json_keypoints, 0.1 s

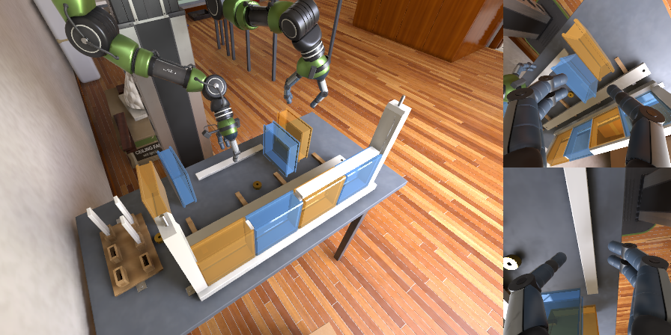R 317 59 58, -3 0 -100, -100 4 3, 61, tips 0 -40 145, 12 39 147, -12 39 146. L 428 277 252, -15 -9 -98, 71 69 -17, 58, tips 0 38 145, 12 -37 146, -12 -36 146. Base. Camera 935 -214 706, -58 34 -74, 53 84 -3
{"right": {"points": [320.9, 58.6, 178.4, 357.4, 57.2, 57.1, 276.6, 60.1, 59.8], "thumb": [0.0, -39.5, 145.1], "index": [11.5, 38.6, 146.5], "middle": [-11.5, 38.5, 146.3]}, "left": {"points": [445.4, 287.8, 370.4, 455.1, 303.5, 245.7, 400.2, 250.0, 258.9], "thumb": [0.0, 38.5, 145.3], "index": [11.5, -36.5, 146.3], "middle": [-11.5, -36.3, 146.3]}, "base": [0.0, 0.0, 0.000]}

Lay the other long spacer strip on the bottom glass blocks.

{"right": {"points": [320.6, 61.4, 170.1, 356.5, 61.2, 48.6, 275.1, 61.5, 51.9], "thumb": [0.0, -39.8, 145.1], "index": [11.5, 38.9, 146.5], "middle": [-11.5, 38.9, 146.3]}, "left": {"points": [445.5, 287.7, 370.5, 455.2, 303.4, 245.7, 400.1, 249.7, 259.0], "thumb": [0.0, 38.4, 145.3], "index": [11.5, -36.8, 146.3], "middle": [-11.5, -36.6, 146.3]}, "base": [0.0, 0.1, 0.000]}
